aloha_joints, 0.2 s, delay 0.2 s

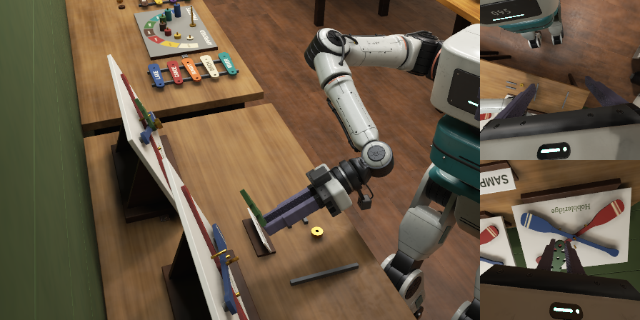R joints 108 18 -118 93 -138 83 -52, 673 -172 200, 81 -39 -43, 53 81 25, 25. L joints 156 25 -114 85 147 -105 54, 350 130 434, 0 0 -100, 0 100 0, 128. Torso joints 314. Base. Camera 1249 396 997, -52 -59 -61, -74 68 -3
[2.725, 0.437, -1.996, 1.485, 2.563, -1.830, 0.950, 1.00, 1.880, 0.320, -2.060, 1.626, -2.412, 1.451, -0.914, 0.20, 0.314, 0.000, 0.000, 0.000]

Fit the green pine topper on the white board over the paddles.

[2.725, 0.437, -1.996, 1.485, 2.564, -1.829, 0.950, 1.00, 1.827, 0.154, -2.136, 1.350, -2.447, 1.337, -1.144, 0.00, 0.314, 0.000, 0.000, 0.000]
